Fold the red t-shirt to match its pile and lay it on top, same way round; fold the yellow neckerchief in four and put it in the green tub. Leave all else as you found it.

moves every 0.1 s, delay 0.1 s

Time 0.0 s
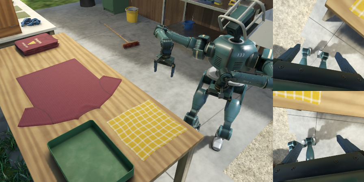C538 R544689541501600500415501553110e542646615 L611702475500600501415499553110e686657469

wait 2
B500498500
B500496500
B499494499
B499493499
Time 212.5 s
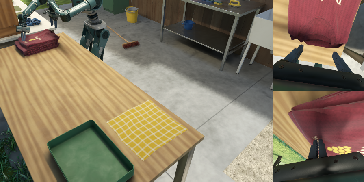C538 R234710713498585448578534553004e261640808 L294691758487599490438499578085e346646704

L473501503498500502500
L474501502498500502486
L474501501498500502500
L475501500498500503487
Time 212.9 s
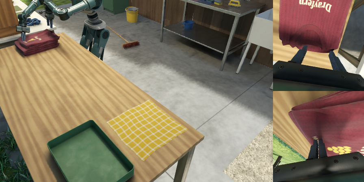C538 R234710713498585448578534553004e261640808 L283691759485598488438500578062e341644711

L476502499
L476503499499500502485
L476504498498500503500e492494512
L475506496497500503484
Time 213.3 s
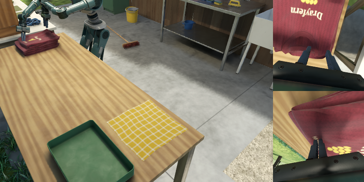C538 R234710713498585448578534553004e261640808 L273692759482597486438500578038e337643716

L475510494498500503500
L476514494498500503485
L479516495498500503500
L485517498498500503500
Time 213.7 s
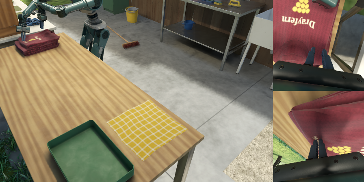C538 R234710713498585448578534553004e261640808 L262697757478596482437500578014e335643722

L491518501
L496518503
L499515503
L500511501
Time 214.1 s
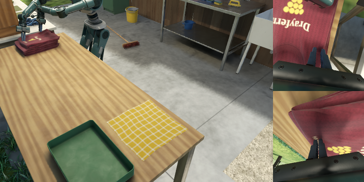C538 R234710713498585448578534553004e261640808 L259704758476595481438500578014e334647725

L500506500
hold
hold
L500500500
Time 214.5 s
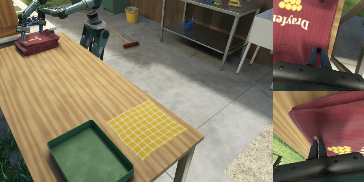C538 R234710713498585448578534553004e261640808 L259706758476595481437500578014e334648726

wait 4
L502501502
L504502503
L506503505
L508503507
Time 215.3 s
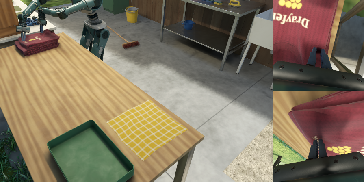C538 R234710713498585448578534553004e261640808 L261707759476595481437500578014e335648725

L510503509
L512503510
L512503510e501500497
L512504511500501499500
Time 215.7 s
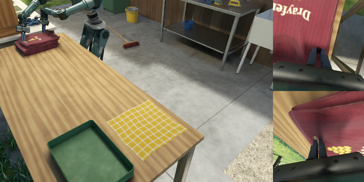C538 R234710713498585448578534553004e261640808 L266708763476595481437500578014e335649724

L512504511
L512503512
L513503511
L513504511
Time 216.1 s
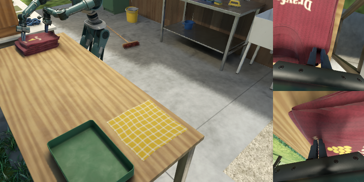C538 R234710713498585448578534553004e261640808 L271709768476595481438500578014e336650724

L513504510
L513504510
L513504510
L512504511
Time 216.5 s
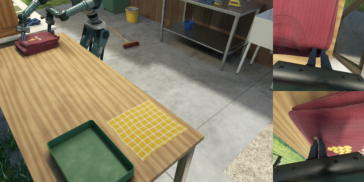C538 R234710713498585448578534553004e261640808 L276710772476595481438500579014e337652724

L512504511
L512503510
L512502510e500500500
L512500509501500499500
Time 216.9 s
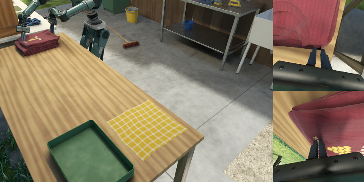C538 R234710713498585448578534553004e261640808 L282711777476595481438500578014e337654724

L513496509502500498500
L514491507503500497500
L512489505503500497500
L509488502502500497500
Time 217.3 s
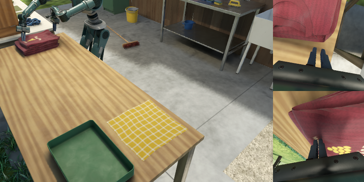C538 R234710713498585448578534553004e261640808 L287708780480597484438500579014e337654723

L507488499502500497500
L505489496
L504490495501500498500
L504490494501500498500
